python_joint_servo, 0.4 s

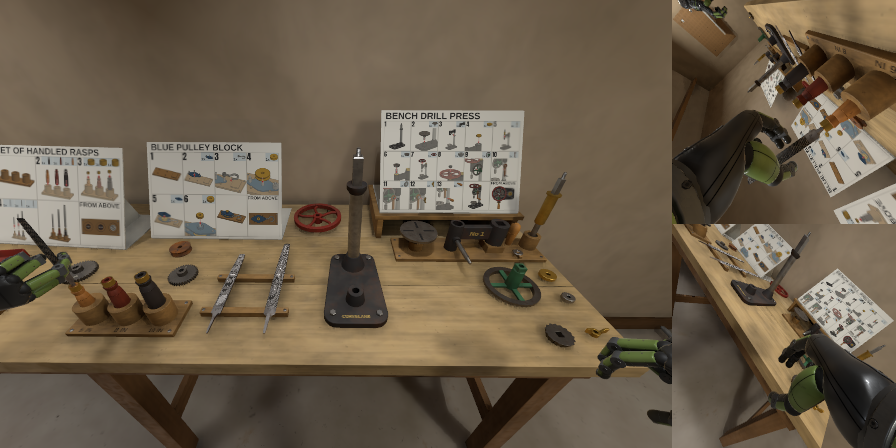R joints -20 38 67 127 94 -98 -29, 269 -419 117, 22 12 -97, 84 48 25, 48, tips 15 16 124, 24 78 125, 6 79 125, -10 41 65, -21 39 60. L joints 11 45 42 81 108 -82 -151, 479 528 183, 100 -1 -3, 1 100 7, 28, tips 15 -25 125, 24 -68 125, 7 -68 125, -10 -40 65, -22 -39 59. Torso joints 330. Base. Camera 108 -1 517, 82 -1 -57, -2 -100 0
right.servo_j([-0.348, 0.670, 1.169, 2.222, 1.635, -1.714, -0.501])
right.gripper.move(0.048)
right.move_thumb(0.015, 0.016, 0.124)
right.move_index(0.024, 0.078, 0.125)
right.move_middle(0.006, 0.079, 0.125)
right.move_ring(-0.010, 0.041, 0.065)
right.move_little(-0.021, 0.039, 0.060)
left.servo_j([0.190, 0.791, 0.730, 1.422, 1.887, -1.434, -2.639])
left.gripper.move(0.028)
left.move_thumb(0.015, -0.025, 0.125)
left.move_index(0.024, -0.068, 0.125)
left.move_middle(0.007, -0.068, 0.125)
left.move_ring(-0.010, -0.040, 0.065)
left.move_little(-0.022, -0.039, 0.059)
torso.move(0.330)
base.move(0.000, 0.000, 0.000)

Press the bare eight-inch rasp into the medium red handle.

right.move_little(-0.021, 0.039, 0.059)
left.servo_j([0.073, 0.763, 0.856, 1.569, 1.906, -1.467, -2.545])
left.gripper.move(0.046)
left.move_thumb(0.015, -0.015, 0.125)
left.move_index(0.024, -0.078, 0.125)
left.move_middle(0.007, -0.078, 0.125)
left.move_little(-0.021, -0.039, 0.059)
